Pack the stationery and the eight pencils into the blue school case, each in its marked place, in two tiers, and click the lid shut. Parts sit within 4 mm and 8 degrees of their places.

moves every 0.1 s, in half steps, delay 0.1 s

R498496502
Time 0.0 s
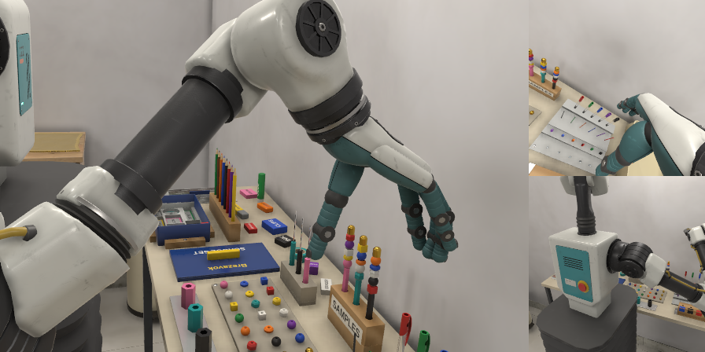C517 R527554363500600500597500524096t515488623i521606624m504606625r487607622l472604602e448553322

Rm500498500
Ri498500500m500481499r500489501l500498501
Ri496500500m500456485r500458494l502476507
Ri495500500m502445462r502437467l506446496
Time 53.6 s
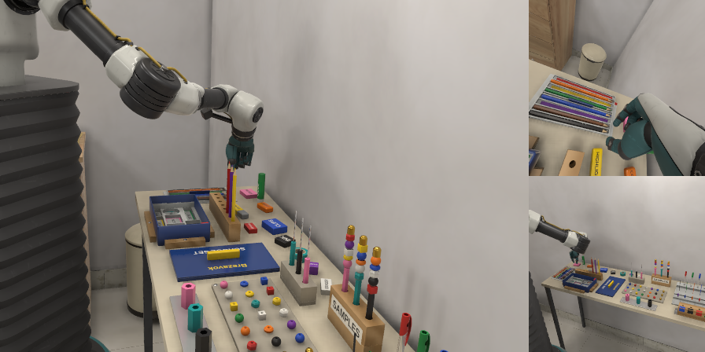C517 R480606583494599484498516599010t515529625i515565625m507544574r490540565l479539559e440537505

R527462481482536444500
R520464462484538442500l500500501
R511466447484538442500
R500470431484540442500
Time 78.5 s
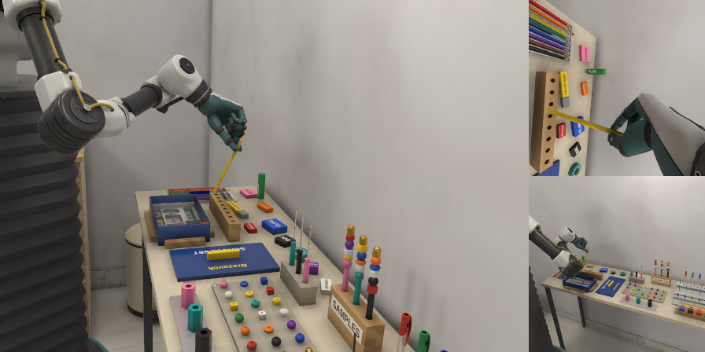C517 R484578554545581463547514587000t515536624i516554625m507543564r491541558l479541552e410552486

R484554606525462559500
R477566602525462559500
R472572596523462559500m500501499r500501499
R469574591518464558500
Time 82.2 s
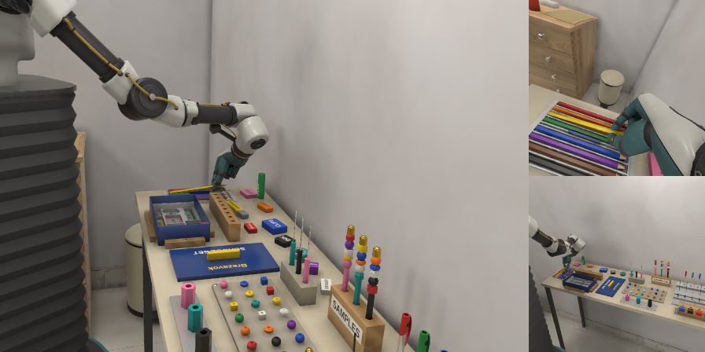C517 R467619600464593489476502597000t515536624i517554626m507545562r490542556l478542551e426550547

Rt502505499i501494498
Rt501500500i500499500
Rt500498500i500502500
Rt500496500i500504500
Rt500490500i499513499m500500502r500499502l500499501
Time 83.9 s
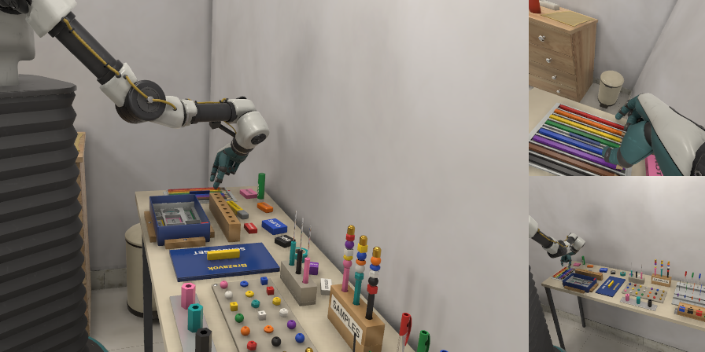C517 R467615599465593489476502597035t515513624i515581626m507543574r490540566l479539560e425552544

R539482408503482473500
R544494393505482469500
R545498386508484466500
R543498385510490466500
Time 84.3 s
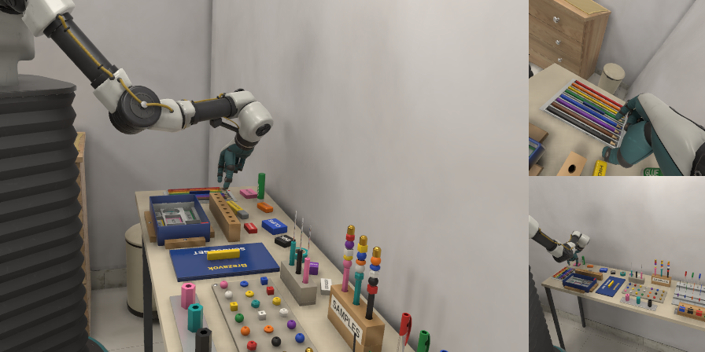C517 R475611582484598488467506594035t515513624i515581626m507543574r490540566l479539560e426554528

R541498385512496467500
R538502384515500469500
R538504382517500469500
R535504386517500471500
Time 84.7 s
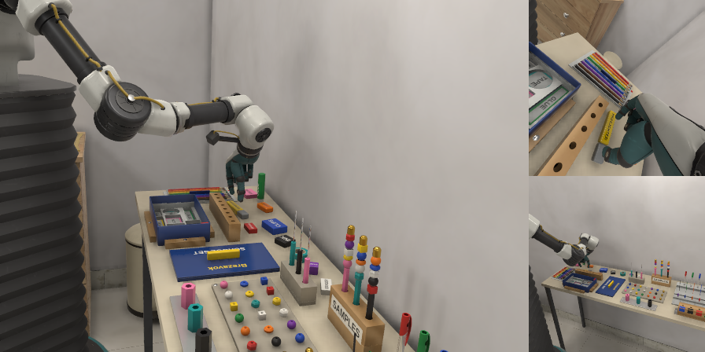C517 R485612559507600497464506593035t515513624i515581626m507543574r490540566l479539560e426548500

R533502397518500475500
R528502416515502479500
R520502442512502486500
R510500466506502491500
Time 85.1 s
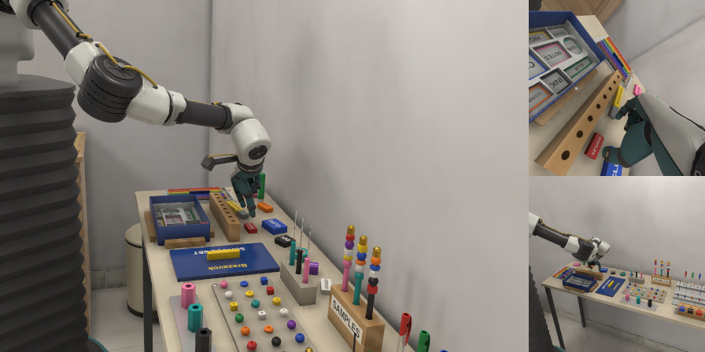C517 R494613537527596509465501594035t515513624i515581626m507543574r490540566l479539560e427531478

R503498485
hold
hold
hold
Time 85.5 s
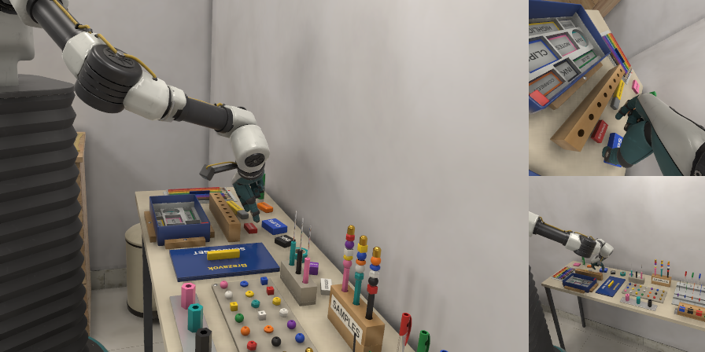C517 R495613533530595511465500594035t515513624i515581626m507543574r490540566l479539560e427530477

hold
hold
R497498505
hold
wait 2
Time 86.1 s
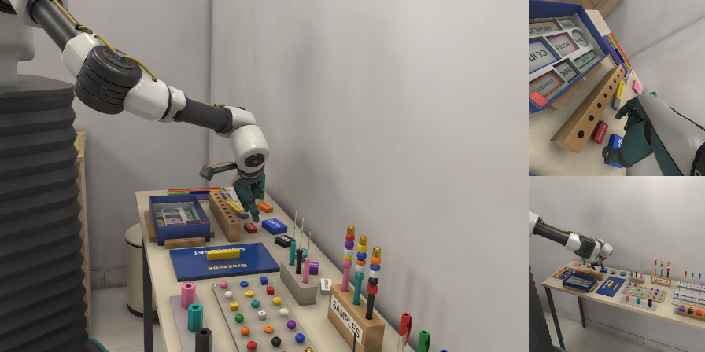C517 R495613534529595511465500594035t515513624i515581626m507543574r490540566l479539560e427530477

R498514502
R500532502500498502500
R498542502
R499536504
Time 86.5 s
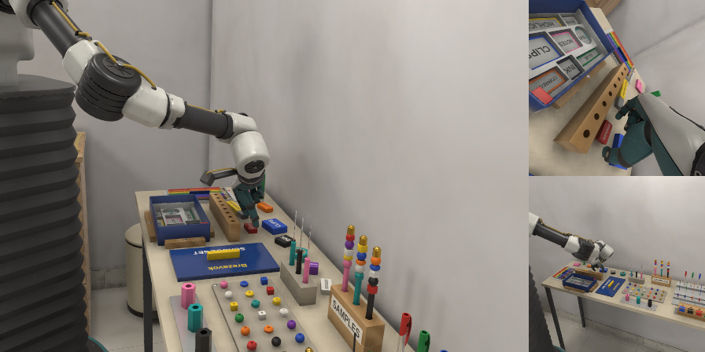C517 R495618534528595511465499594035t515513624i515581626m507543574r490540566l479539560e426534480

R498520502
hold
hold
hold
hold
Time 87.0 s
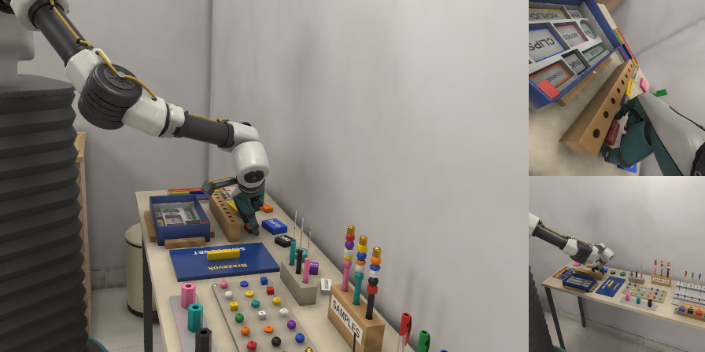C517 R495622534528595511465500594035t515513624i515581626m507543574r490540566l479539560e426539484

hold
hold
R498496500
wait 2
Rt500512500i500488500
hold
Rt500511500i500489500
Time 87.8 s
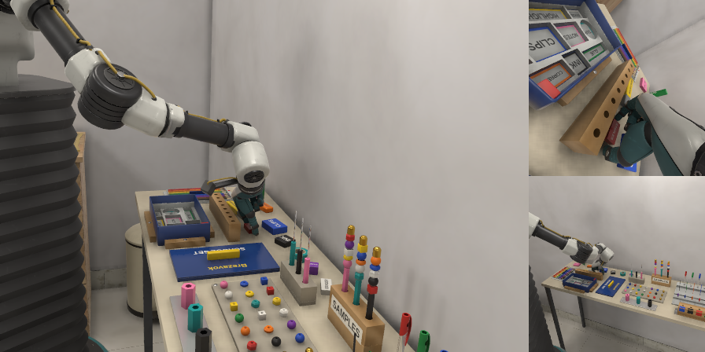C517 R495622534528595511465500594026t515518625i515575626m507543574r490540566l479539560e426539484

Rt500502499i500497499
Rt501506498i501493498m500500497r500500497l500500498
Rt501508498i501491498l501500497
R498486502t501509498m500500497r500500497
R498466502t501511498i501490498m500500497r500500497l501501497
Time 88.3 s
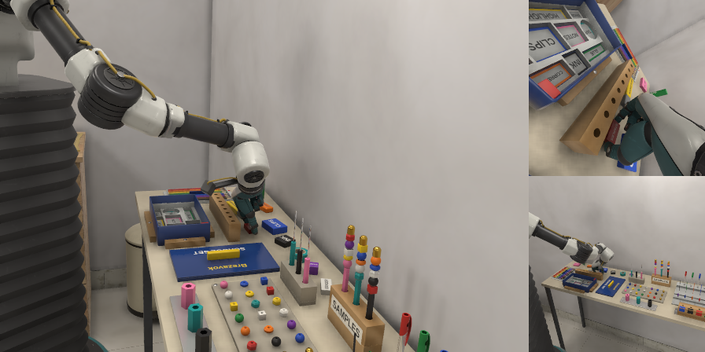C517 R495622534528595511465500594022t515521624i515571625m507543571r490540564l479539557e426538484

R493454505495510497500m500500497r500500497
R484454515489522496500i501489498m500500497r500500497l500500498
R474460525487532494500m500500497r500500497l500500498
R471464530486534492500m500500497l500500498
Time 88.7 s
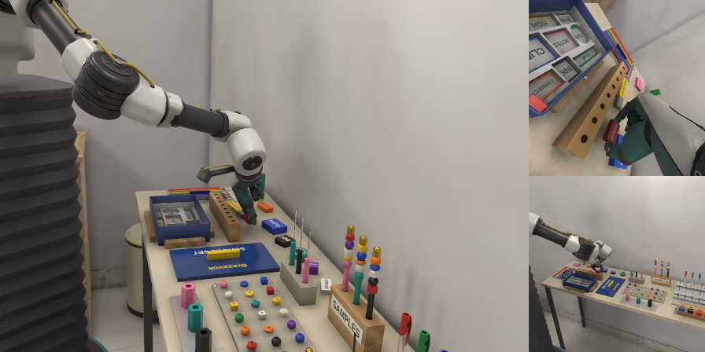C517 R494615535530595506471503596021t515521624i515571625m507544568r490540561l479540555e425532477

R469470532487536494500t500511498m500500497r500501497l500501498
R469474532485538497500
R471476532485538497500m500501498l500501498
R464474527483544495500
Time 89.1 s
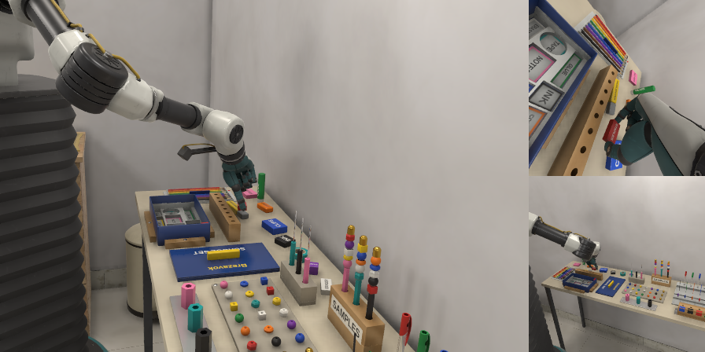C517 R487609541533593486499515599021t515521624i515571625m507544565r490541557l479541552e419533472

R449472521485556495500m500501498r499501499l500501499
R431470510488568492500
R416476486496572489500
R409486459503576485500r500502499
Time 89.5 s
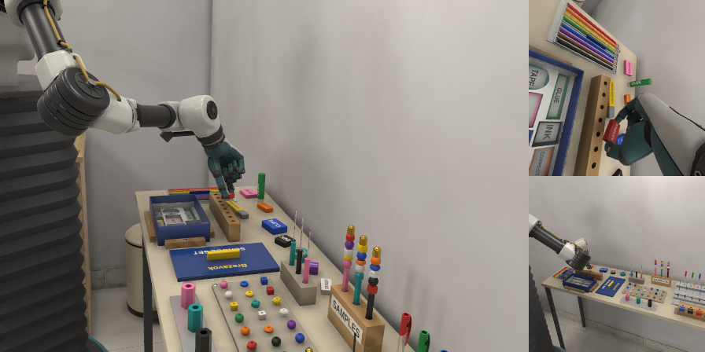C517 R478604543528591468532523592022t515521624i515571625m507545563r490541556l478542551e411542474

R417500431507578483500
R432512413507578484500
R449520407506572487500
R462522413505564491500
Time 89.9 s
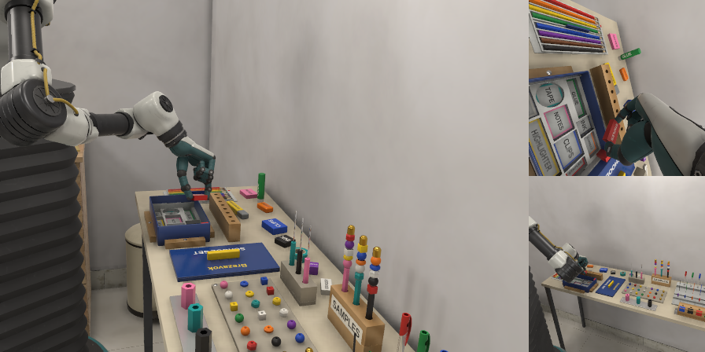C517 R460604528516590459581512558022t515521624i515571625m507545562r490543556l478542551e391544465

R474520435503548493500
R484514456501532496500
R492506479500516498500
hold
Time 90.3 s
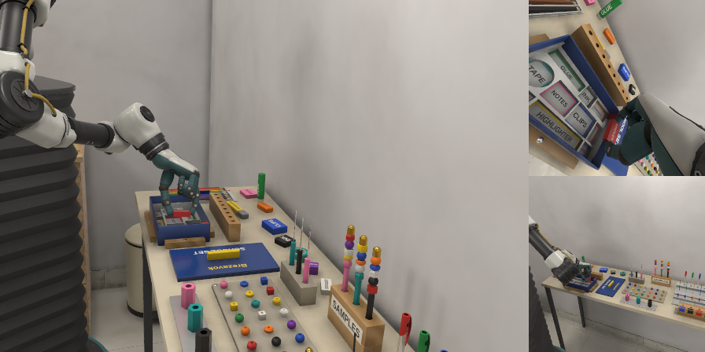C517 R454608515507591458595507531022t515521624i515571625m507545562r490543556l478542551e387541462

hold
hold
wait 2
R501498504
R501500506
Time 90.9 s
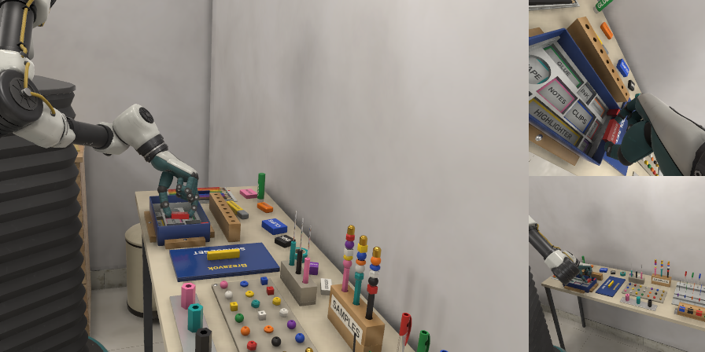C517 R455608515506590458595507530022t515521624i515571625m507545562r490543556l478542551e387541462

hold
hold
hold
R500516500
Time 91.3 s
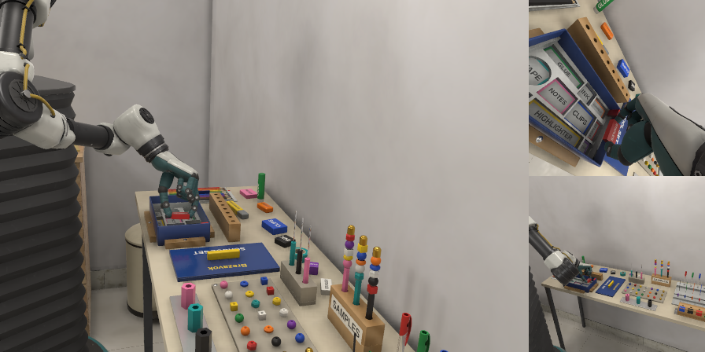C517 R455608515506590458595507530022t515521624i515571625m507545562r490543556l478542551e387542463

R500536498
R500546498500502498500
R500540500
R501528504
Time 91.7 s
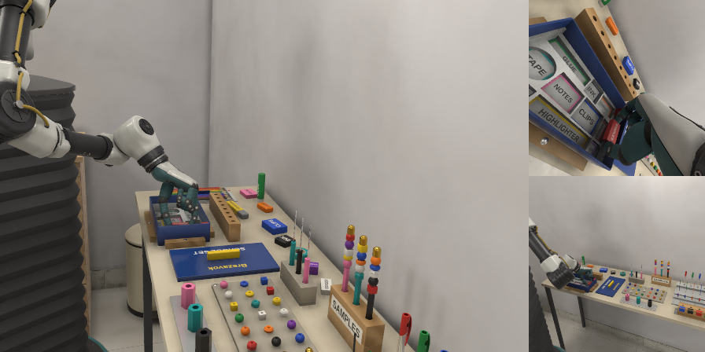C517 R455616515507590457595507529022t515521624i515571625m507545562r490543556l478542551e382547466

R501516506
hold
R501500504
hold
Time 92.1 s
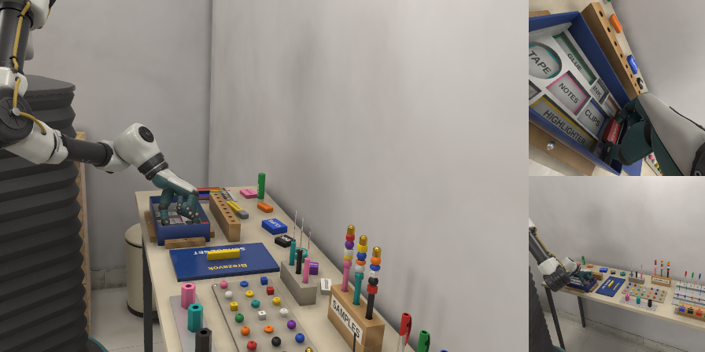C517 R455619515507590457595506529022t514521624i515571625m507545562r490543556l478542551e379550469

hold
R500498502
hold
hold
hold
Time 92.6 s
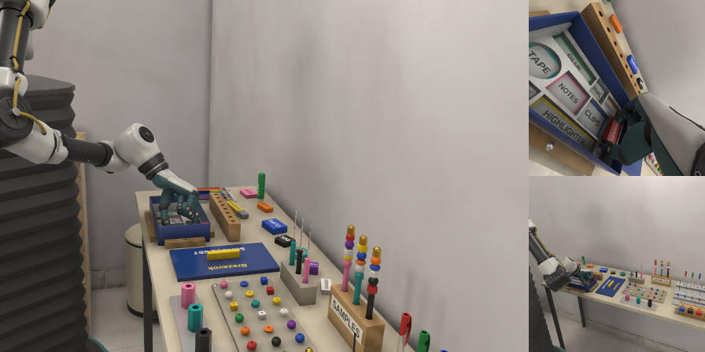C517 R455619515507590458595506529023t515520624i515571625m507545562r490543556l478542551e379550469

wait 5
Rt501505499i501495499
Rt500499500i500501500
Rt500498500i500503500
Rt500496500i500504500
hold
Rt500498500i500503500
Rt500501500
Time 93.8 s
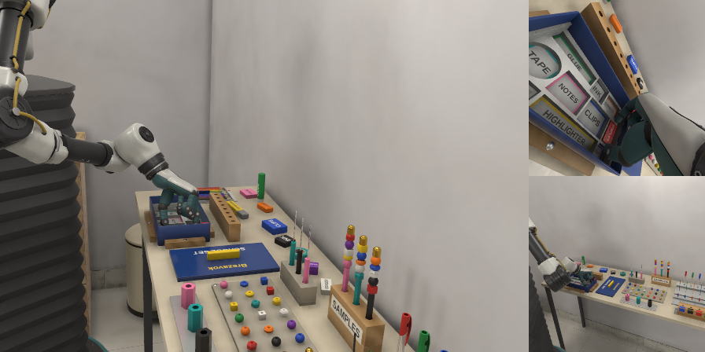C517 R455619515507590458595506529027t515517624i515574625m507545562r490543556l478542551e379550469

Rt500501500i500503500m500500501
R499490504m500499505r500499502l500500503
R499476504i500501500m500498507r500498506l501498505
R499460504t500499500m500498508r500498504l500499503
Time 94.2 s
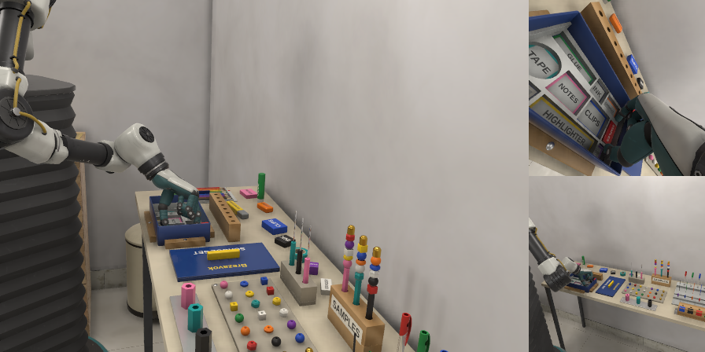C517 R455618515507590458595506529028t515517624i515577625m507544565r490542557l478542552e380549468

R498444502m499500506r500498506l501498505
R498444502m499501504r500499505
R499452504m500501503
R499468504l500500502
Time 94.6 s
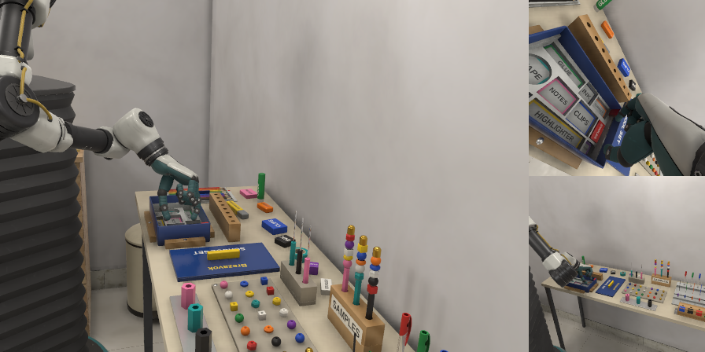C517 R455608515507590458595506530029t515517624i515577625m506543573r490540564l479539558e388541462

Rm500500501r500500501
Rr500500501
hold
hold
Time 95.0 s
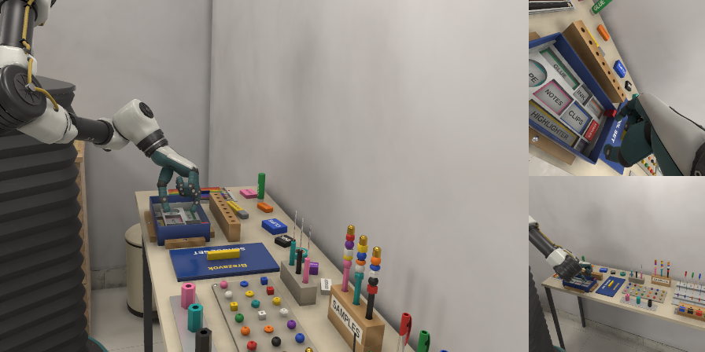C517 R455605515507590458595506530029t515517624i515577625m506543574r490540566l478539560e389539461

R520498500504504499500t500495500i500505500
R546498498508510501500
R576498495512516500500
R598498493516522499500
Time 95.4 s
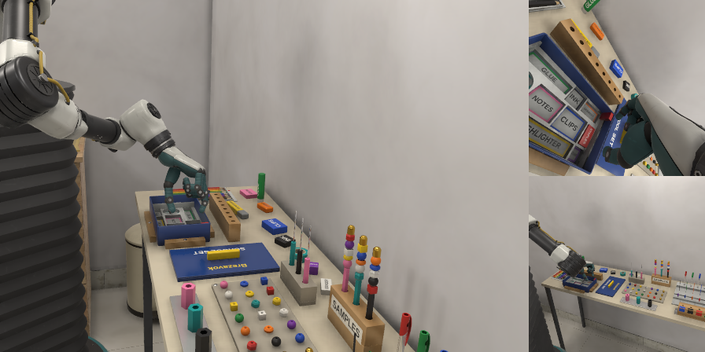C517 R460605515505592461597506526035t514513624i515581625m506543574r490540566l478539560e395536460

R616498488522526496500
R625498484525528493500
R628502475527530491500
R624504468529532491500
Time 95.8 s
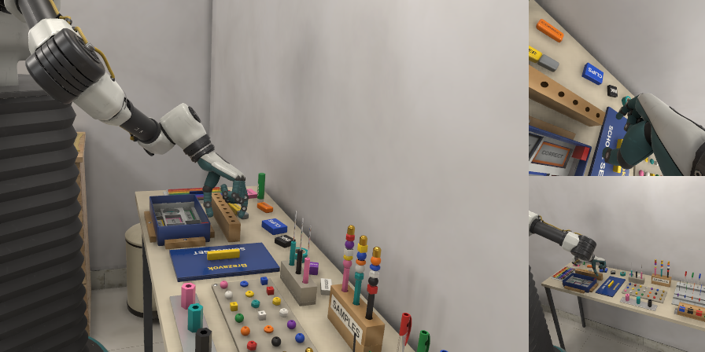C517 R484606512501597475600501508036t514512624i515582625m506543574r490540566l478539560e414524462

R619510459531532492500
R617514451535532494500
R607518453535530494500
R596520457534528496500
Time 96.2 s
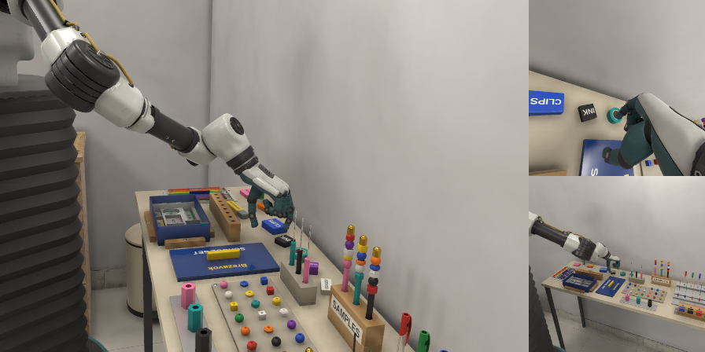C517 R509609504502600498599498485036t514512624i515582625m506543574r490540566l478539560e419528468

R570518469526520497500
R545512480518512499500
R519508491510506498500
R504502497
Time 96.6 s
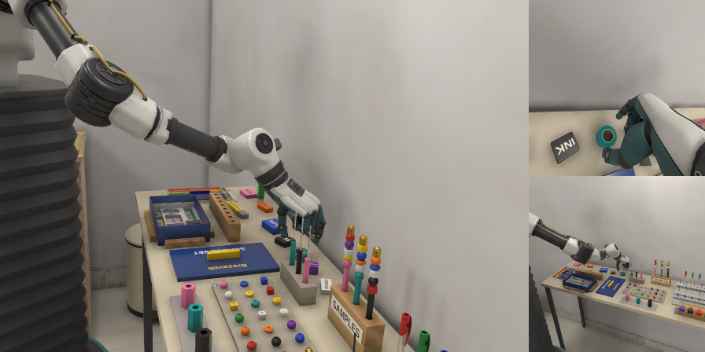C517 R523612498504599515596501472036t514512624i515582625m506543574r490540566l478539560e423536478

hold
R496496503
hold
hold
hold
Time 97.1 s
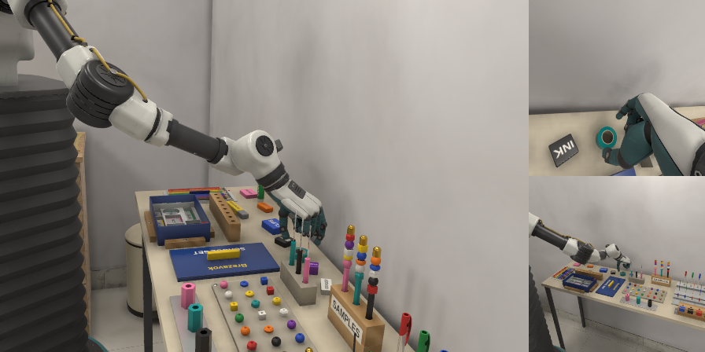C517 R524613498504599516596500471036t514512624i515582625m506543574r490540566l478539560e423537479

R496496501
hold
R496494501
hold
hold
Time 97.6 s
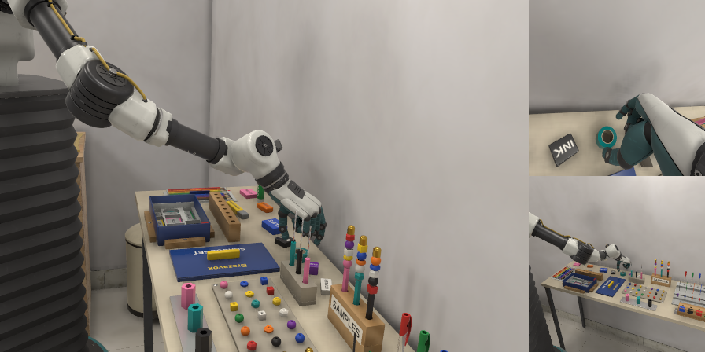C517 R523612498504599515596500471036t514512624i515582625m506543574r490540566l478539560e423537479

hold
R496514503498494500500
R496530503498488500500
R496540503500490500500
R496536503500494498500
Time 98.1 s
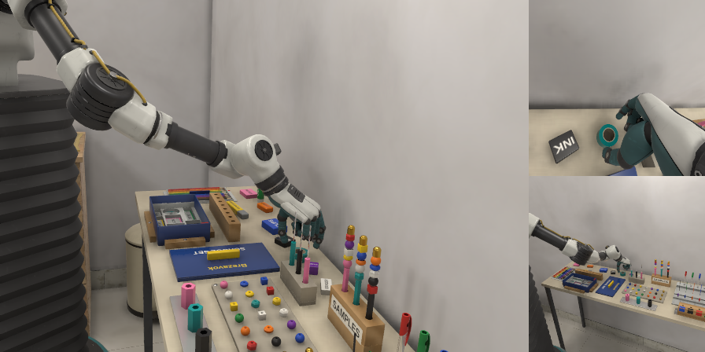C517 R523617498503599515597501476036t514512624i515582625m506543574r490540566l478539560e422541483

R496520503
hold
R498496500
hold
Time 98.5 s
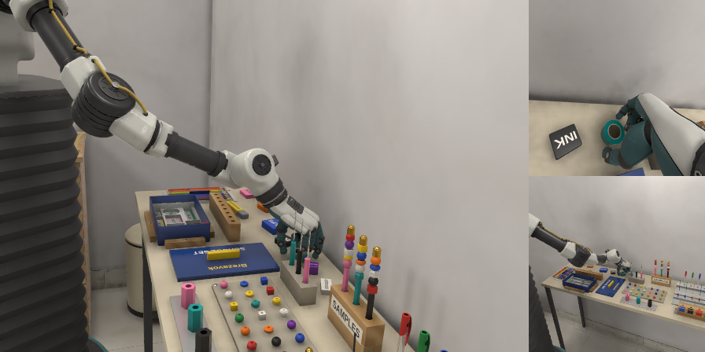C517 R523621498504599515597500478036t514512624i515582625m506543574r490540566l478539560e422543485

hold
R496494503500496500500
R496494503500492500500
hold
hold
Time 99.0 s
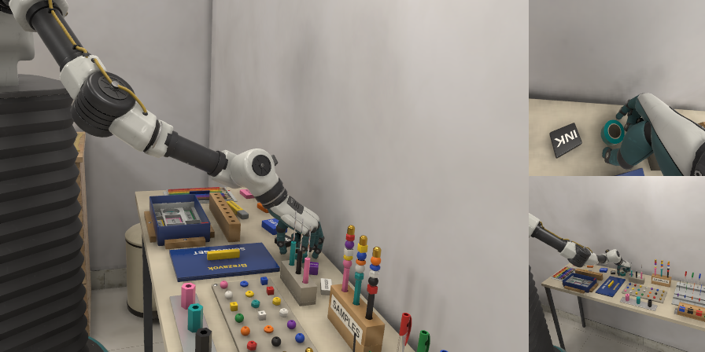C517 R523621498503599515598500481036t514512624i515582625m506543574r490540566l478539560e422543485

hold
Rt500513500i500488500
hold
Rt500508500i500492500
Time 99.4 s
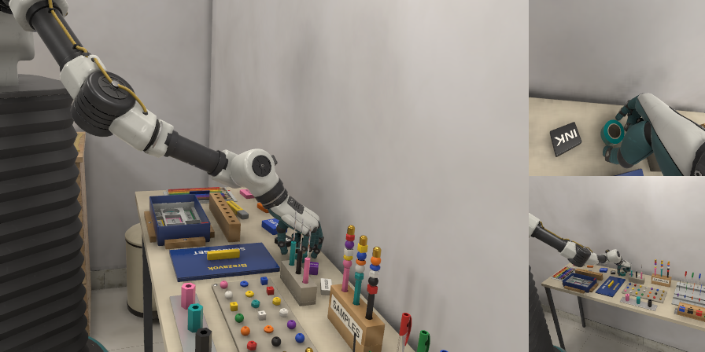C517 R523621498503599515598500481024t514520624i515574625m506543574r490540566l478539560e422543485

Rt501503500i501497500m500500499
Rt501506499i501493499m500500497r500500497l501500498
Rt501510498i501490498
R498484502i501490498m500500497r500500497l501500497
R498464502t501512498i501488498m500500497r500500497
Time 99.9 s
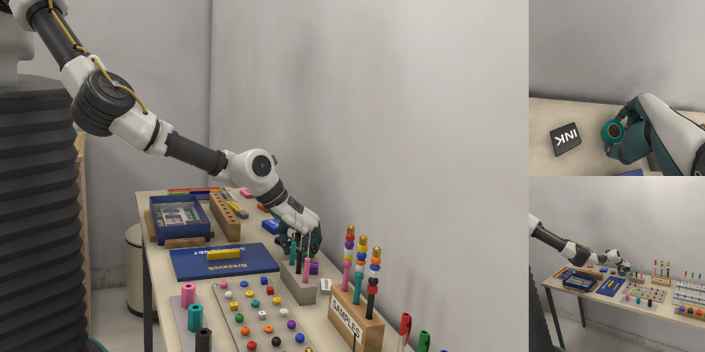C517 R523621498503599515598500481022t515521624i515573625m506543571r490540563l479539558e422542484

R480450514498498502500m500500497l501500498
R450448537497496505500m500500497r500500497l500500498
R419454561493496505500m500500497r500500497l500500498
R402462576489494506500
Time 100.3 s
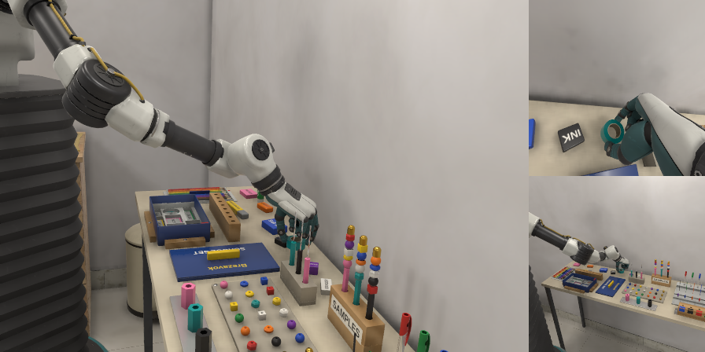C517 R517612503501599513598501483022t515522624i515573625m506543568r490540560l479540555e420532472

R393466584486492502500m500500497r500501497l500501498
R389470585483492495500
R388472581482490489500
R386476579481488485500m500501498r499501499l500501498
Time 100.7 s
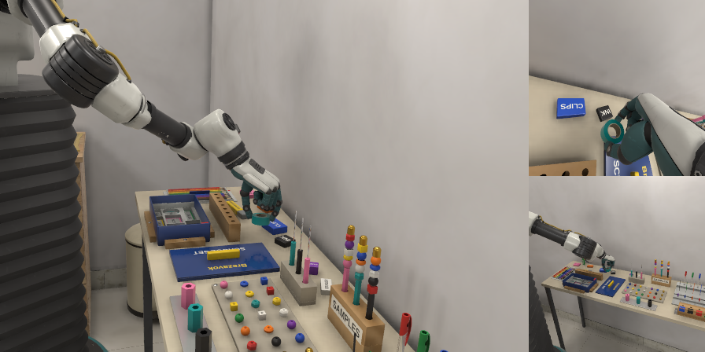C517 R495606518502600503599498487022t515522624i515573625m506544564r490541557l479541553e416528466

R382480578488484488500
R383490575497478494500
R387500573507472505500m500501500r500502499
R387508571512468512500
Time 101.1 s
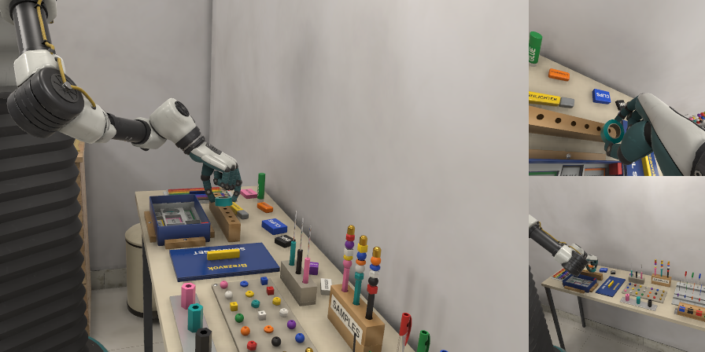C517 R475603531510599497600490498022t515522624i515573625m506544563r490541557l478541551e400542468

R392512566516466520500
R403516560518466523500
R420514553516472522500
R438512541513480518500
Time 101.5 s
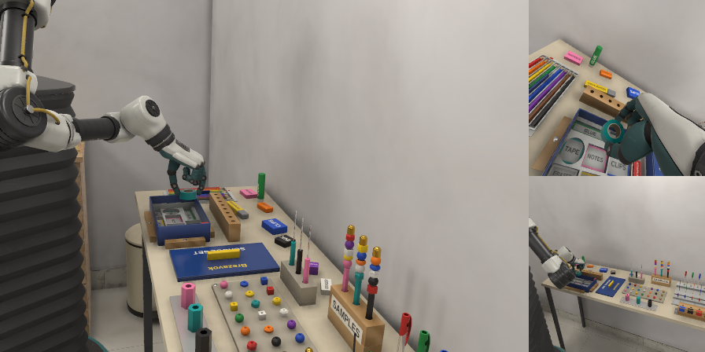C517 R453605544498600507598500520023t515522624i515573625m506545563r490543556l478541551e384550469

R464506527508488513500
R484502513
R497500505500498502500
hold
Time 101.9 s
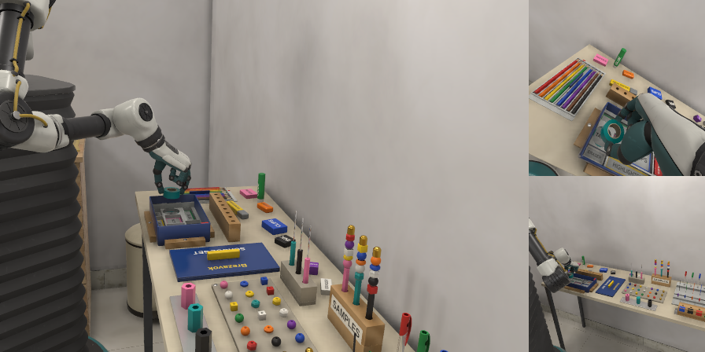C517 R444607550489598513595507530023t515522624i515573625m506545563r490543556l478541551e379552471

hold
hold
hold
R501498504
R501500504
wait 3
